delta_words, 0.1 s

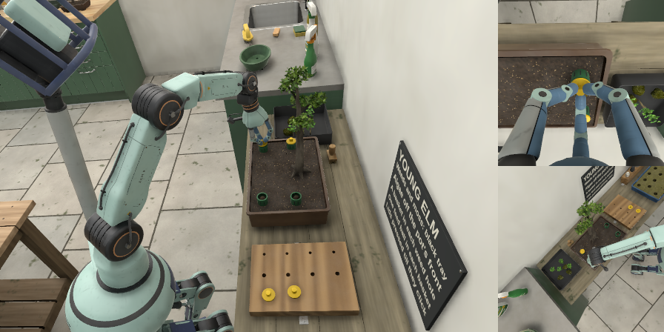R -45 776 980, 16 99 0, 54 -8 84, 8, tips 0 -14 146, 11 5 145, -9 5 145. Base. Camera 911, -8 68 73, 99 12 0

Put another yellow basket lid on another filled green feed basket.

R left 4 down 2 near 1 close 8t500512494i491492494m509491494 B500500500
